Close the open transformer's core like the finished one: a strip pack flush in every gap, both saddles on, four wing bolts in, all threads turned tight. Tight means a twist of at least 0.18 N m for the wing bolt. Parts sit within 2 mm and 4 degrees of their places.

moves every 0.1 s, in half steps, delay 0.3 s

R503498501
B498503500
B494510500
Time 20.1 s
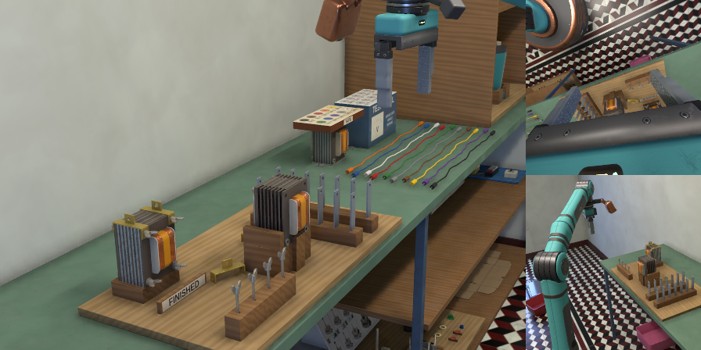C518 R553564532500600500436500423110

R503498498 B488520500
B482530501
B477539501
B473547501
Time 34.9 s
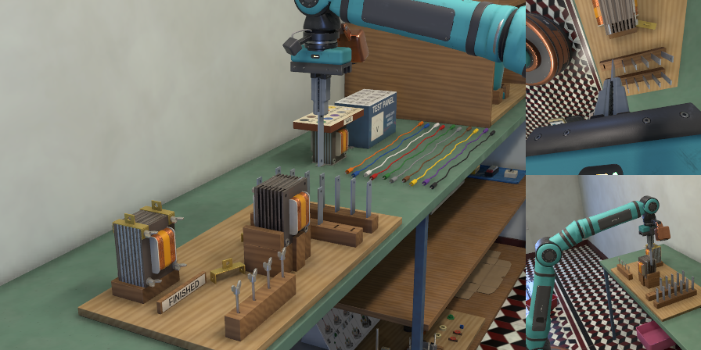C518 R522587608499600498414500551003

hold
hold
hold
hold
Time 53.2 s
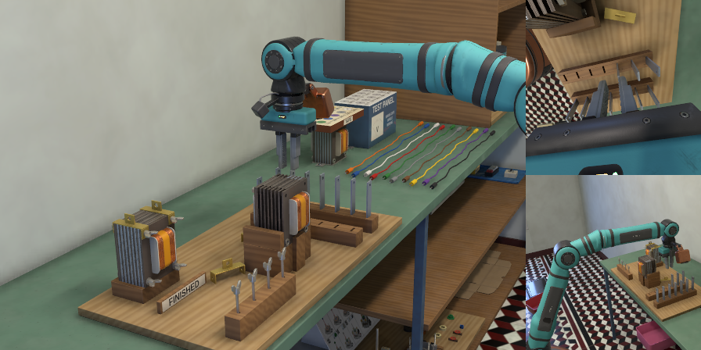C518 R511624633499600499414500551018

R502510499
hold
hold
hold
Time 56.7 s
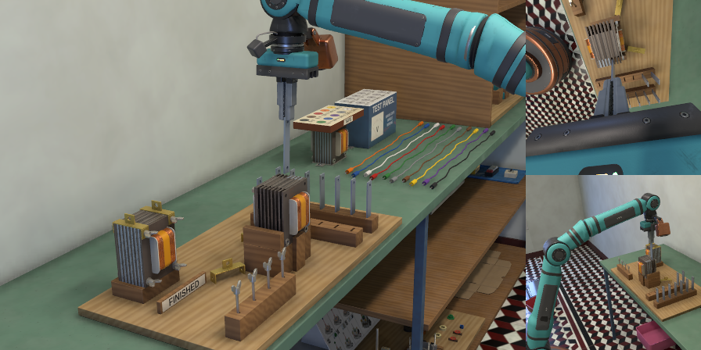C518 R509589603497600496414500551003

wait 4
R503506501
R503516501
R503528501
R502540499
R501552494
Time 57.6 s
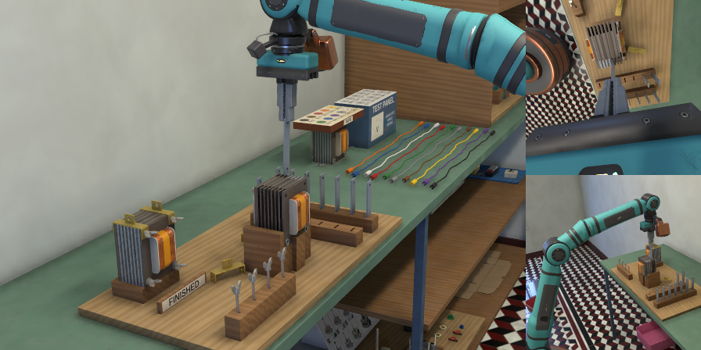C518 R510589603497600496414499551003

R500562493
R500570493
R499574496
R501574497501500497500
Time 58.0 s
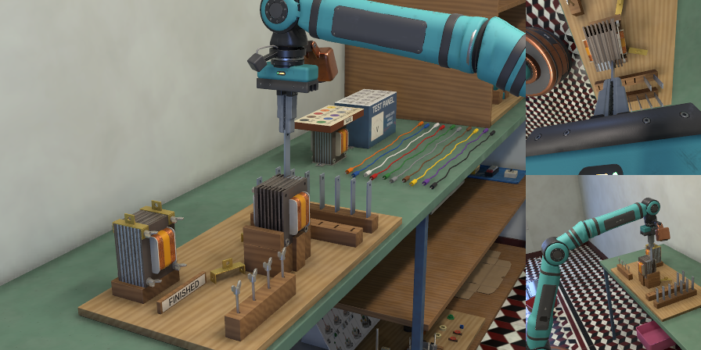C518 R509596603497600496414499551003

R501572497
R499564496505500497500
R498554494507500496500
R499534496508500497500
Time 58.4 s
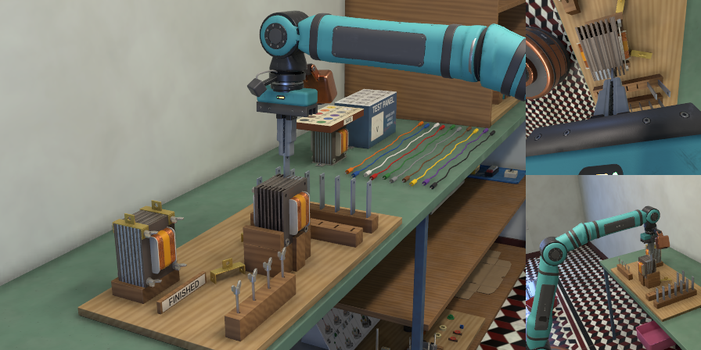C518 R509608602498600496414500551003

R499518496
hold
hold
hold
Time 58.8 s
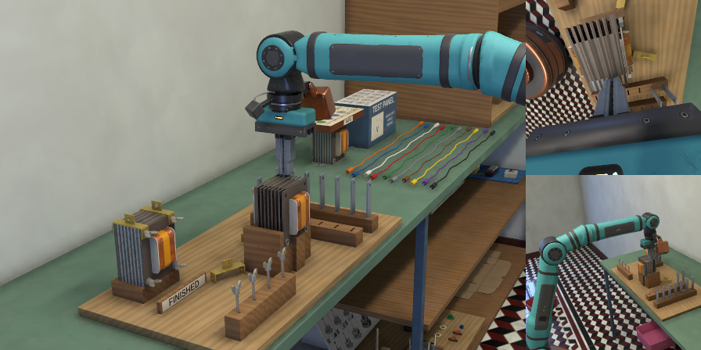C518 R509616601500600499414500551003

hold
R503496501500500500515
hold
hold
hold
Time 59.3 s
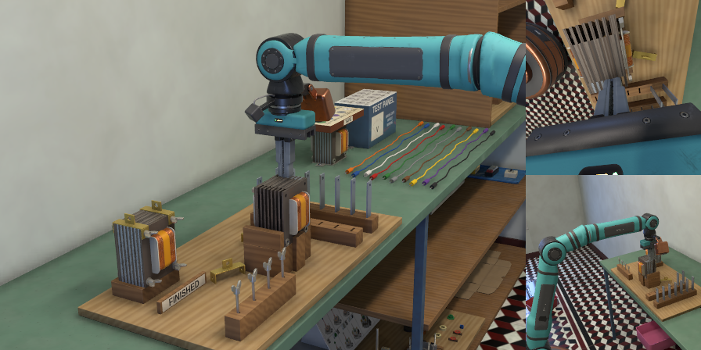C518 R509617601500600500414500551003

R502488506
R500470517
R494470552
R486488601
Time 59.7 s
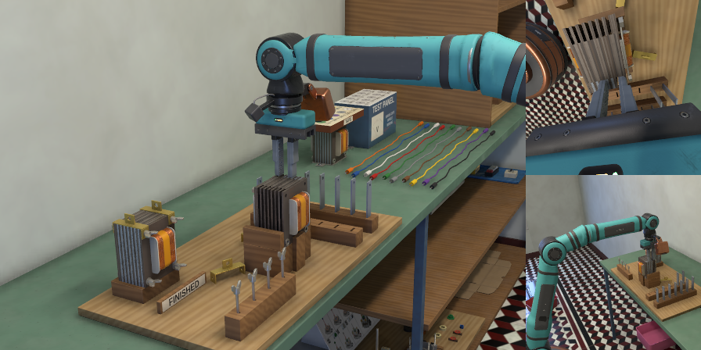C518 R509617601500600500414500551018

R480514644
R477532673
R480550666
R484572644
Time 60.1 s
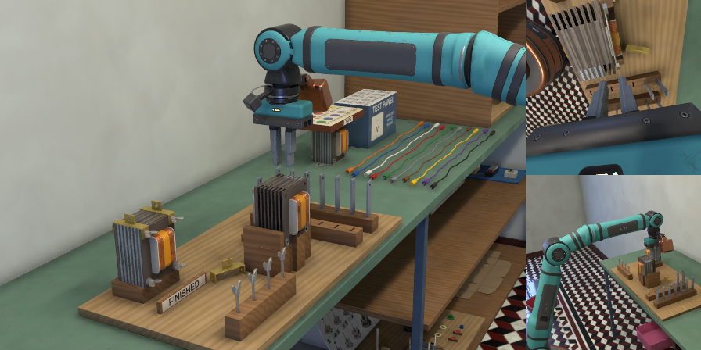C518 R507613610500600500414500551018

R490588603
R496592561
R499574527
R500544507
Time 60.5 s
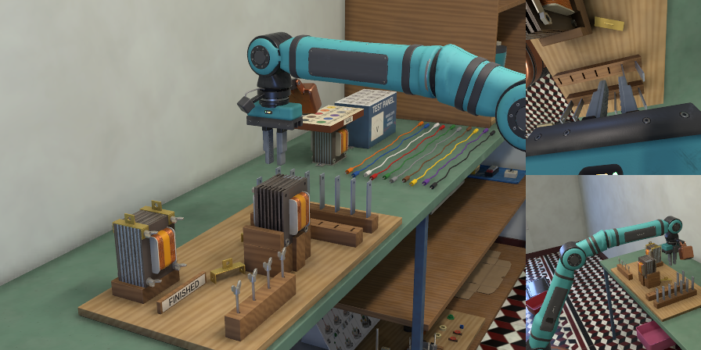C518 R504622635500600499414500551018

hold
hold
hold
hold
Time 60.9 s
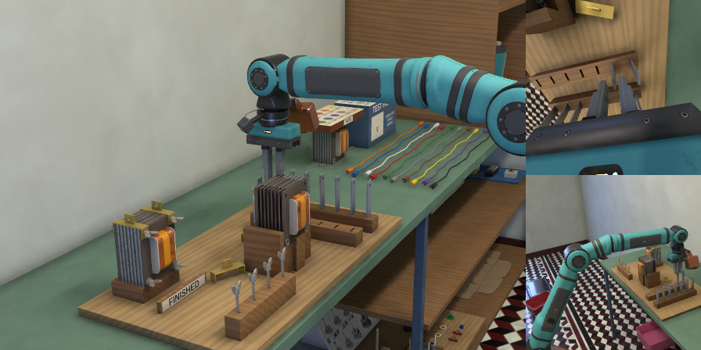C518 R503633640500600500414500551018

R502498499
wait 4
R501498497500500500482
hold
hold
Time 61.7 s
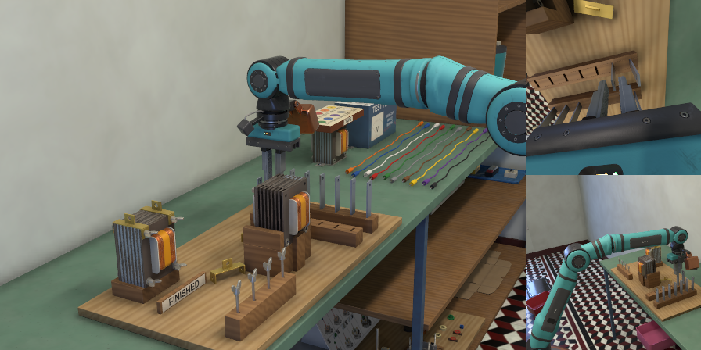C518 R503634640500600500414500551018

R502498499
R502482499
R502456499
R502416496
R503376493
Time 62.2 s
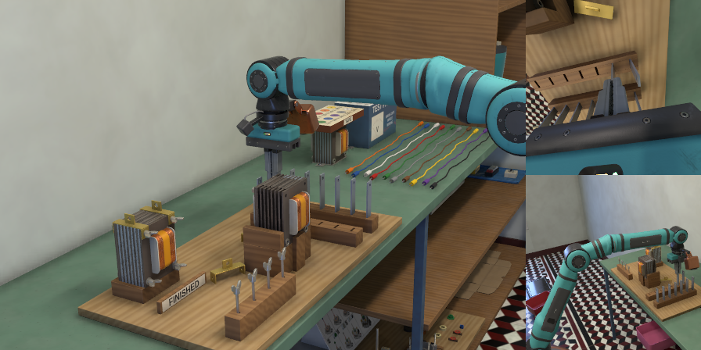C518 R503634640500600500414500551003

R503342483
R506322467
R510318440
R516328407498500501500
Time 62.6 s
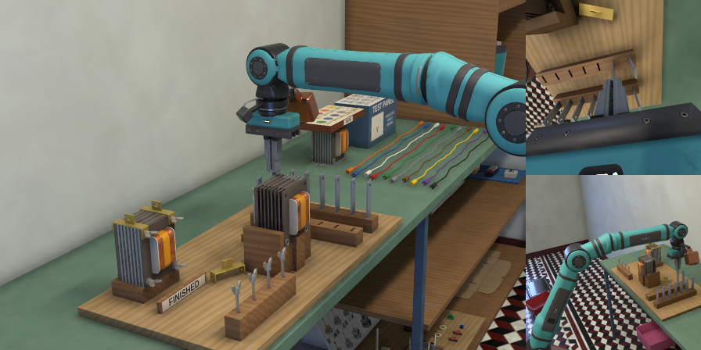C518 R503624640500600500414500551003

R521360370497500502500
R526404339495500503500
R525452341493500504500
R521494367
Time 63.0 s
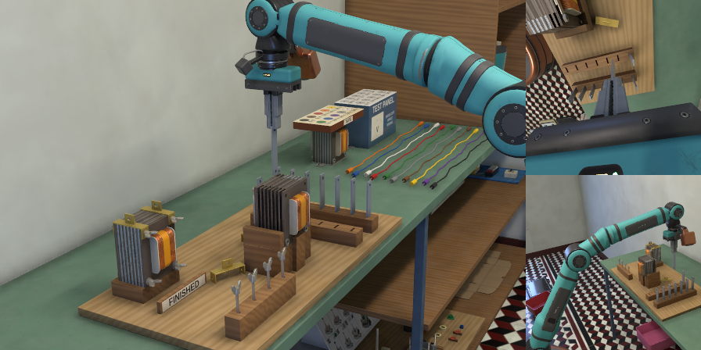C518 R504598633500600500414500551003

R514516411494500502500
R509518453
hold
hold
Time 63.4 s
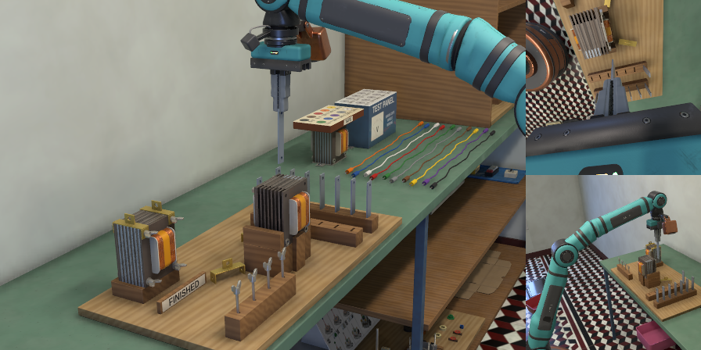C518 R507587610498600498414499552003

hold
hold
hold
hold
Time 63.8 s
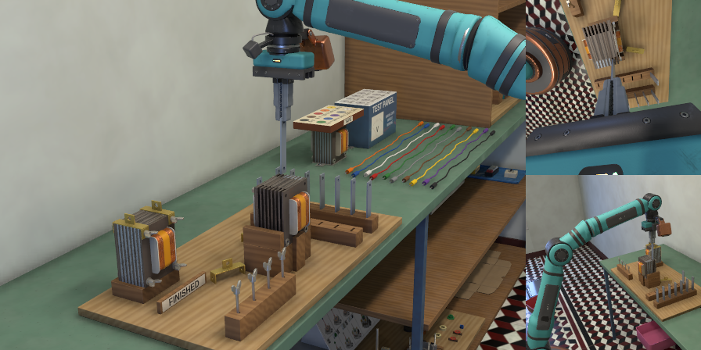C518 R508589604498600496414500552003

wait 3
R503506501
R503516501
R503528501501498502500
R503540498
R501552494
R498564494500500500500
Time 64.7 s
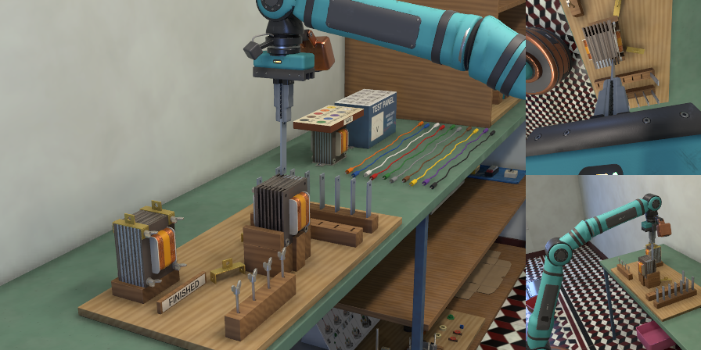C518 R508590604498600496414500551003

R498570494
R499574496
R499574496
R502570496502500499500
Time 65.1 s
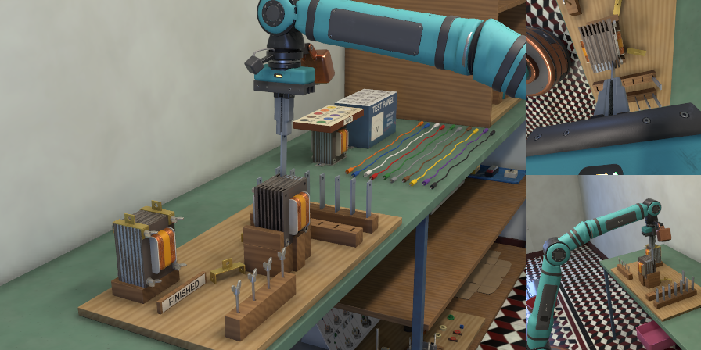C518 R508598604497600496414500551003

R499562496505500497500
R501552494508500497500
R499534496
hold
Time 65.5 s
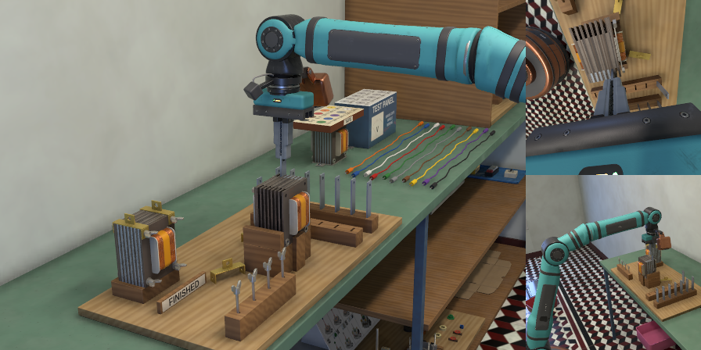C518 R507610603498600496414500551003

hold
hold
hold
hold
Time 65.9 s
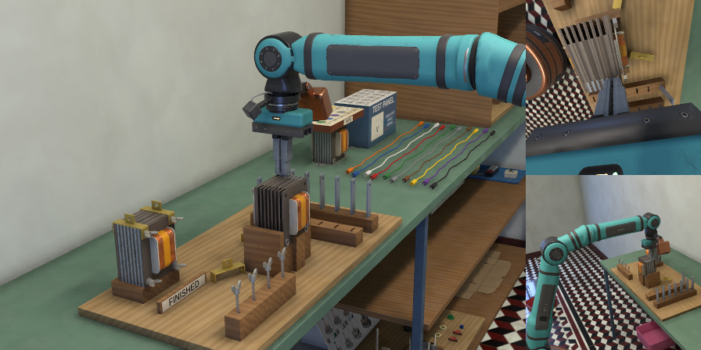C518 R507617603499600499414499551003

R502498499500500500515
hold
hold
hold
R502486503
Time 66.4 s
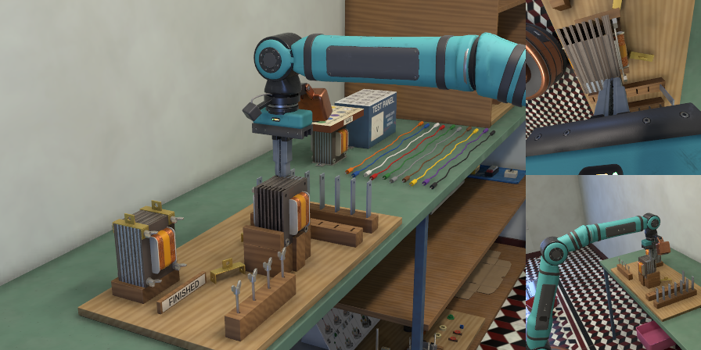C518 R507617603499600499414499551004

R500468510
R491466537
R479480580
R467504619
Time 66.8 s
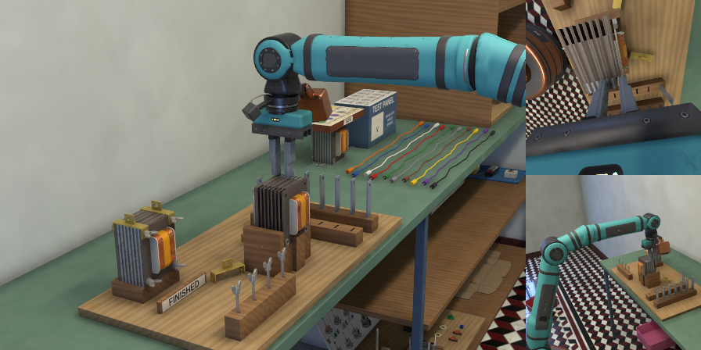C518 R507617603499600499414500551018

R460522648502500499500
R457530657
R459534656
R462548640
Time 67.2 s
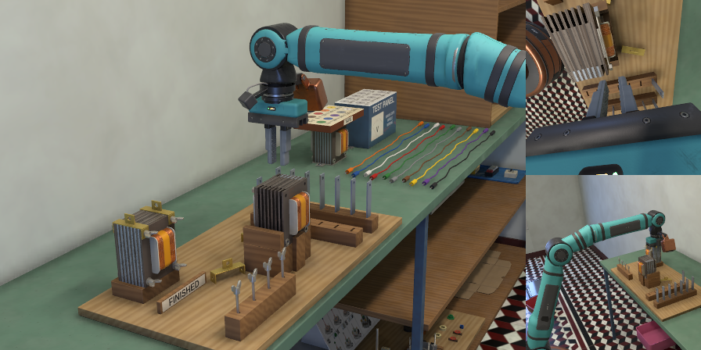C518 R504613612499600499414500551018

R470570612
R481584576
R491582540
R497564517
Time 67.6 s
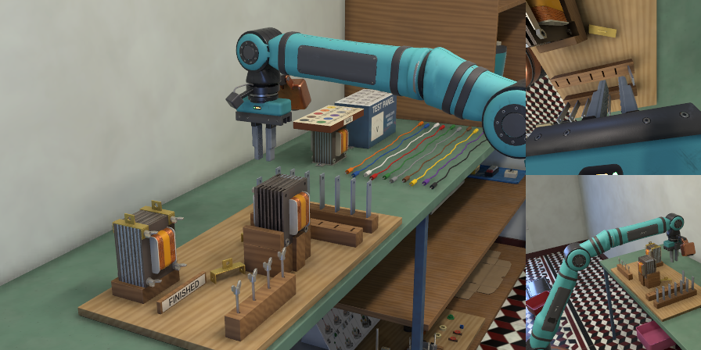C518 R497619636500600500414500551018

hold
hold
R502504499
hold
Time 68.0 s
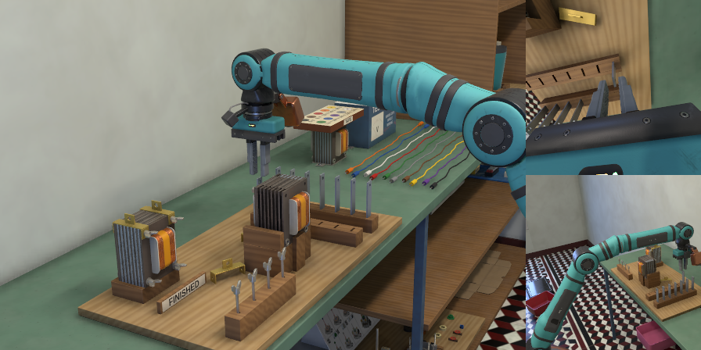C518 R495631645500600500414500551018

hold
hold
hold
hold
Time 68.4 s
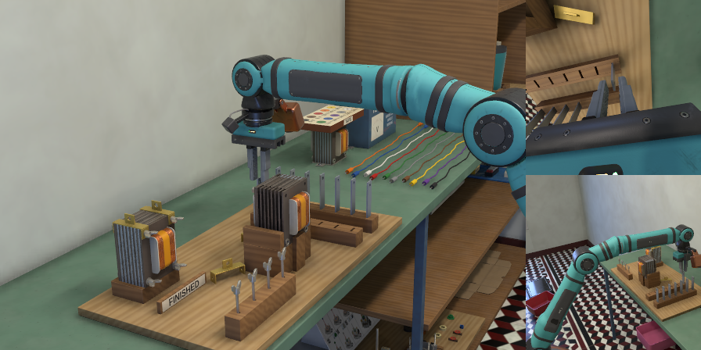C518 R495634645500600500414500551018

hold
R501496497
hold
hold
R502498499500500500482
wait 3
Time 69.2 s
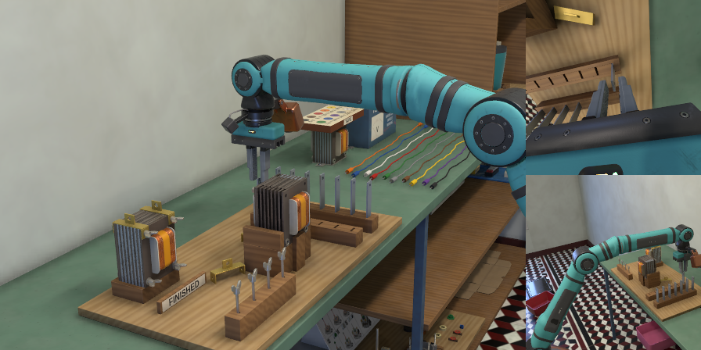C518 R494634645500600500414500551016

R502484499
R502462499
R502430499
R502398496
R505370487
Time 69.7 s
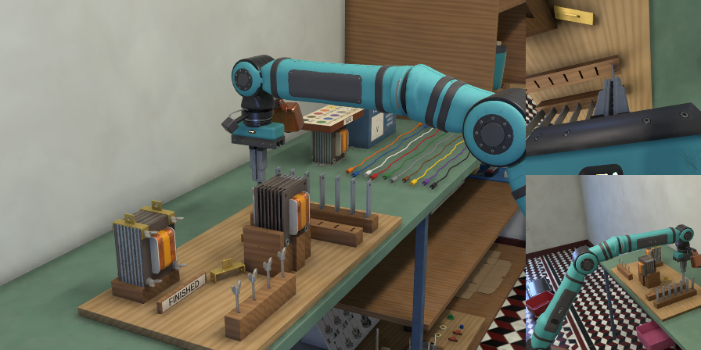C518 R495634645500600500414500551003

R510350469
R517342447
R524342425
R530356402
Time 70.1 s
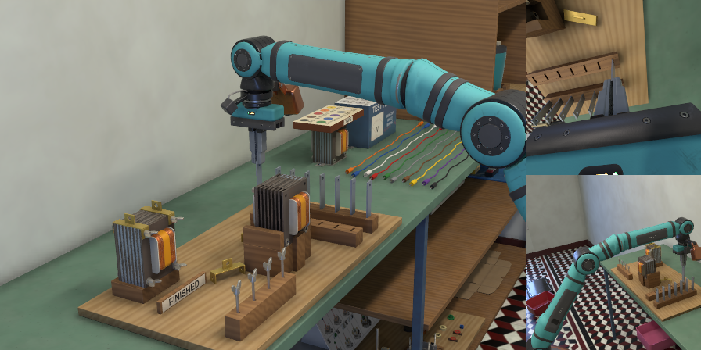C518 R495621645500600500414500551003

R537378380498500501500
R543408360495500503500
R545442346492500503500
R543476360492500503500
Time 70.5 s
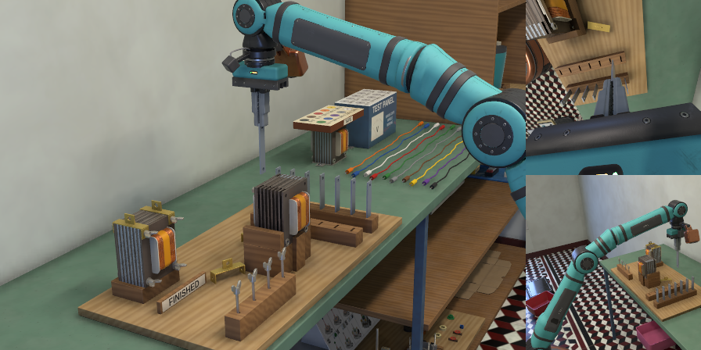C518 R497597635500600500414500551003

R532506391
R522520432497500502500
R512518465
hold
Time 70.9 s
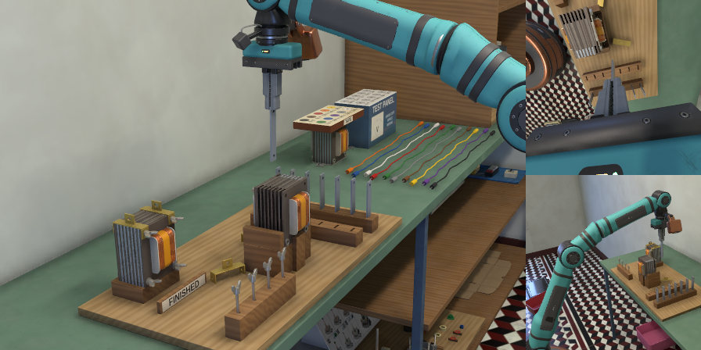C518 R504586614498600498414500551003

hold
hold
hold
hold
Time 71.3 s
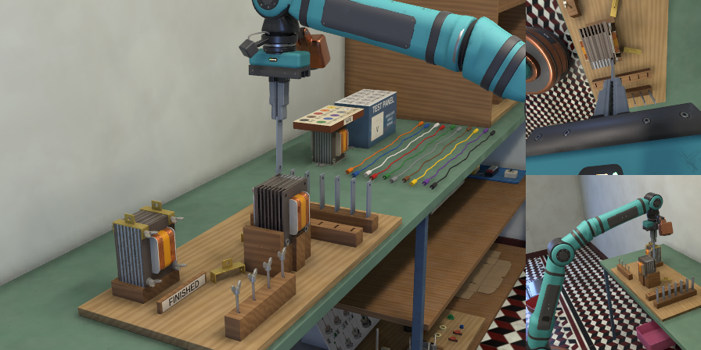C518 R506589605497600496414500551003

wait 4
R503506501
R503516501
R503528501498502501500
R502538499
R502552496
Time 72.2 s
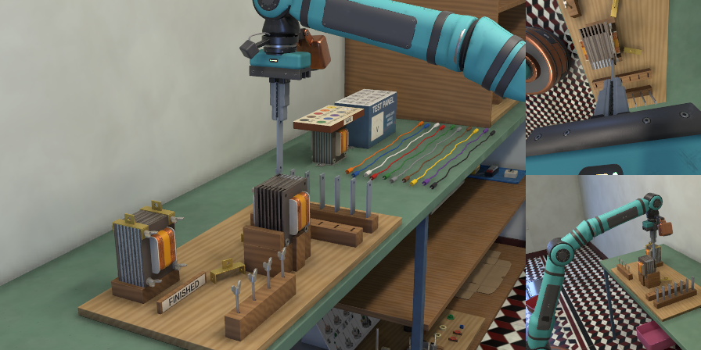C518 R506590605497600496414500551003

R500564493500500500500
R500570493
R498574494
R501574497
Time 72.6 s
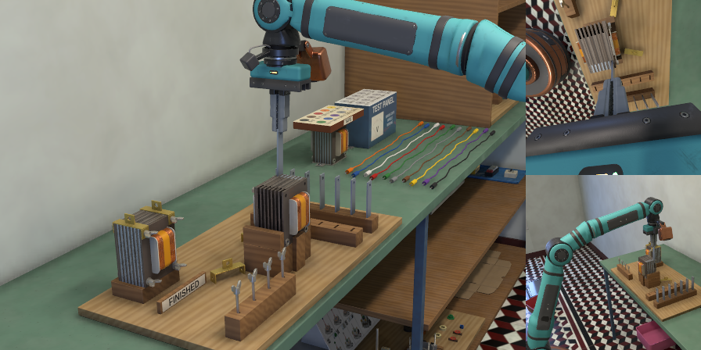C518 R506596605497600495414500552003

R501572497502500499500
R501562497505500497500
R499552496507500496500
R499534496
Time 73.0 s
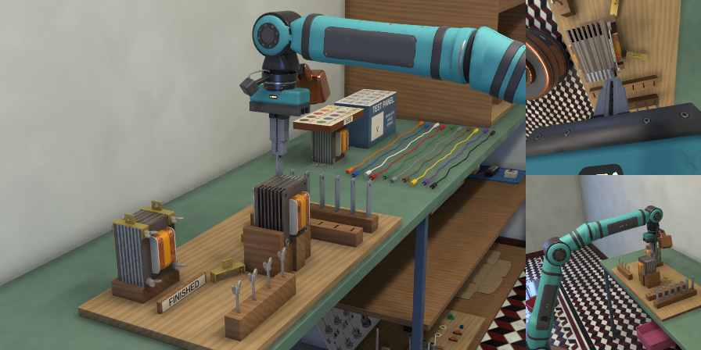C518 R506608604497600496414500551003

hold
hold
hold
R502498499
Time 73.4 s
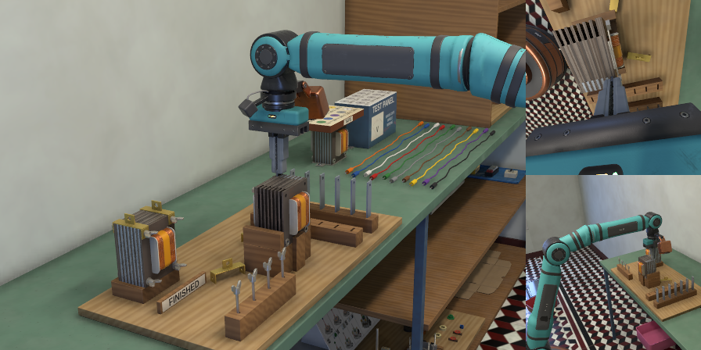C518 R505616604499600498414500551003

hold
hold
hold
R502496499501500502515
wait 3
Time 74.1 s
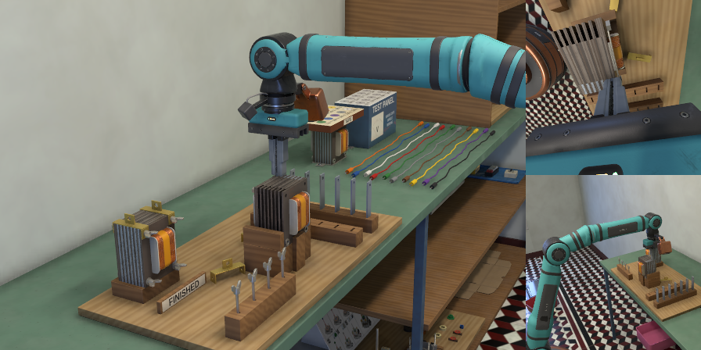C518 R505617604500600498414500551003

R509488503
R521470510
R552466530
R595480559502500499500
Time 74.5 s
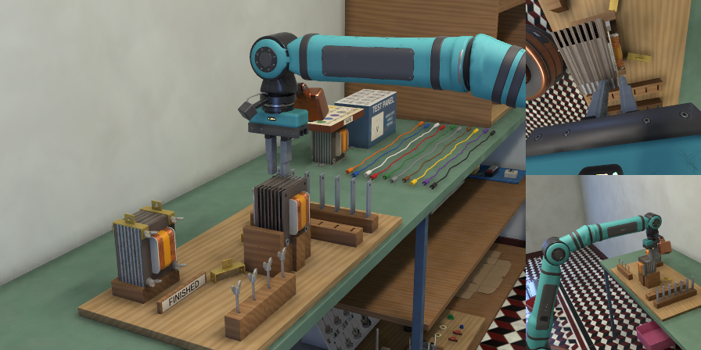C518 R505617603499600499414500551018

R636502582
R658518598
R668524601
R669528603
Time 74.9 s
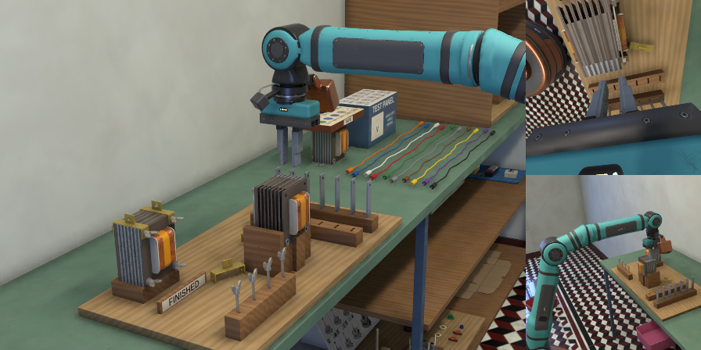C518 R513613609499600499414500551018

R659542595
R638564583
R604582560
R564590537
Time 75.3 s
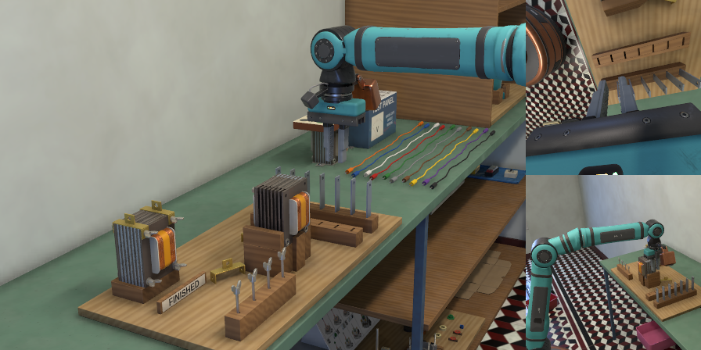C518 R541618626499600499414500551018

R531576517
hold
R504522499502500499500
hold
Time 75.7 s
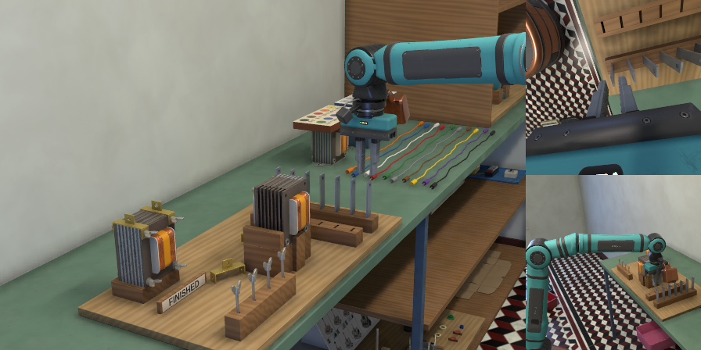C518 R554629634499600499414500551018

hold
hold
hold
hold
